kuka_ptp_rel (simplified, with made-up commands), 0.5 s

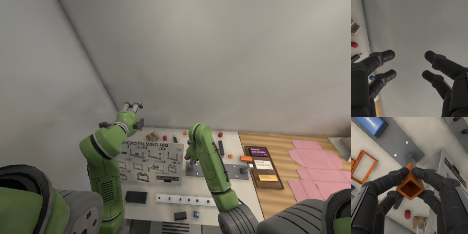R joints -22 -38 73 76 120 147 6, 378 -78 991, 0 -1 -100, -72 69 -1, 2, tips 19 -7 146, 18 11 146, -18 13 145, -18 -10 145. L joints 0 -49 64 130 148 103 -31, 455 196 1254, 87 0 -50, 50 3 87, 46, tips 19 31 146, 18 -31 146, -18 -30 146, -18 31 147. Torso joints 824. Base. Camera 107 5 1666, 64 4 -77, 7 -100 0

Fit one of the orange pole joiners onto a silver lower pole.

R: PTP_REL {A1 -0.11, A2 1.21, A3 -3.40, A4 1.04, A5 1.99, A6 -2.51, A7 2.10}
R: GRIP(0.0)
R: SET_index({index_x 1.0, index_y 0.0, index_z 0.0})
R: SET_middle({middle_x 1.0, middle_y 0.2, middle_z -0.4})
R: SET_ring({ring_x 1.0, ring_y -0.3, ring_z -0.5})
L: GRIP(45.4)
